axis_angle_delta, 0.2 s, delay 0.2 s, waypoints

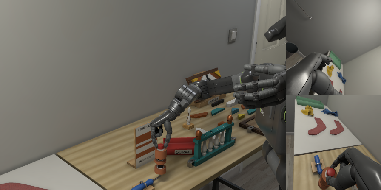R 463 -50 177, 1 33 -94, 100 2 1, 13, tips 16 26 125, 16 62 126, 7 45 63, -10 43 56, -22 41 51. L 293 433 626, 90 -43 -9, -40 -90 19, 96, tips 15 12 123, 21 -106 124, 4 -106 125, -13 -107 122, -28 -104 102. Base. Camera 549 1321 942, -1 -93 -37, -100 1 0

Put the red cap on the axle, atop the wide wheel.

right position: -0.1 0.0 0.8; rotation: 0.14 0.14 0.98 0.5; gripper: 1.5; thumb: 0.0 -0.2 0.0; index: 0.0 0.1 0.0; middle: 0.0 0.0 0.0; ring: 0.0 0.0 0.0; little: 0.1 0.0 0.0
left position: 0.0 0.0 0.0; rotation: 0.99 0.08 0.14 0.2
base: 0.0 0.0 0.0
